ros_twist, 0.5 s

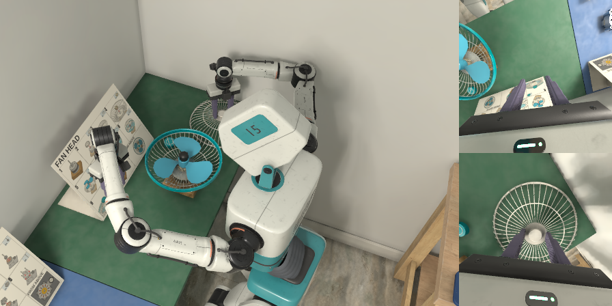R 448 -406 63, 0 0 -100, -63 -77 0, 54. L 517 204 233, 0 0 -100, 7 100 0, 54. Base. Camera -202 865 1622, 26 -56 -79, -87 -48 5

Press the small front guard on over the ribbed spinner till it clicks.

right_twist: {linear: {x: 0.000, y: 0.000, z: 0.028}, angular: {x: 0.00, y: 0.00, z: 0.00}}
right_gripper: {position: 0.000}
left_twist: {linear: {x: 0.000, y: 0.000, z: 0.000}, angular: {x: 0.00, y: 0.00, z: 0.00}}
left_gripper: {position: 0.054}
cmd_vel: {linear: {x: 0.000, y: 0.000}, angular: {z: 0.000}}
